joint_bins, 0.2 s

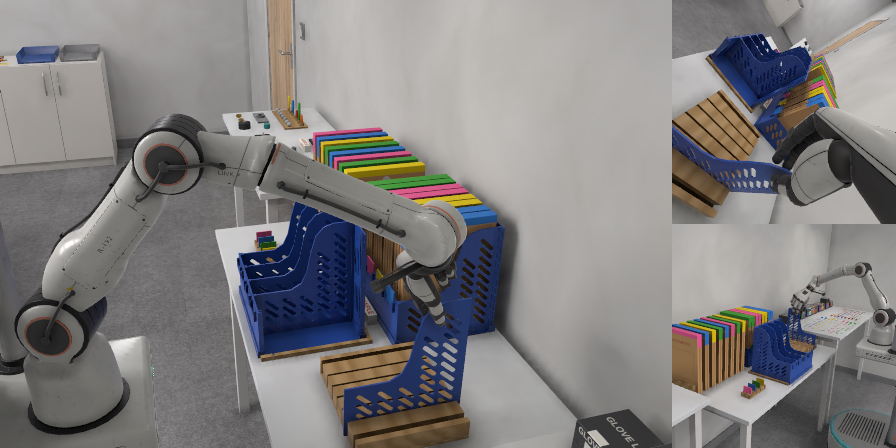R joints 17 31 83 26 78 -155, 723 -42 278, 39 1 -92, 3 100 2, 15, tips 22 48 177, 34 84 178, 9 84 178, -14 57 94, -30 56 85. Torso joints 538. Base. Camera 229 -1006 958, 26 87 -42, 96 -29 0

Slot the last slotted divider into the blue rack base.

128 128 128 128 128 128 14 128 132 128 128 125 128 127 125 128 128 128 128 128 128 128 128 128 128 128
